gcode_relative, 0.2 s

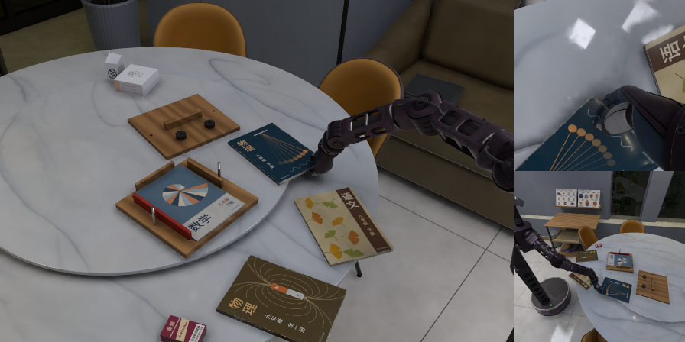R 307 -724 16, 39 -80 -45, -26 38 -89, 4, tips 13 41 102, 18 58 104, 3 56 105, -10 57 102, -23 64 92. Base. Camera 743 506 1020, -16 -76 -63, -98 20 2

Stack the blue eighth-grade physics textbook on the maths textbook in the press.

G91 G1 X0.4 Y0.2 Z7.6 A-2.3 B-1.7 C-0.2 S0.0
M100 (ring) -0.2 -1.7 -0.3
M100 (little) 0.0 -0.9 0.0
